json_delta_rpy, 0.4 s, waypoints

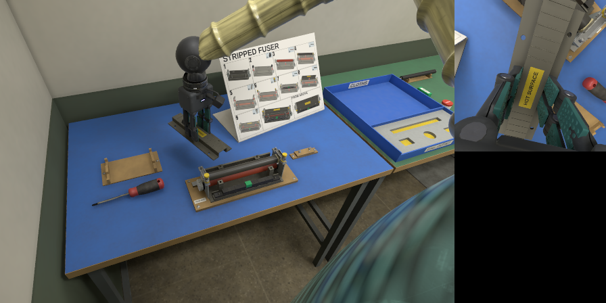R 725 -250 135, 1 0 -100, -9 100 0, 33. Base. Camera 174 101 671, 55 -47 -69, -63 -78 3

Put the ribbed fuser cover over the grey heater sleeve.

{"arm": {"position": {"x": -83.0, "y": -28.9, "z": 6.2}, "rotation": {"roll": -0.2, "pitch": 0.5, "yaw": 31.9}, "grip": 0.21}, "base": {"forward": 0.0, "left": 0.1, "turn_left": 0.0}}
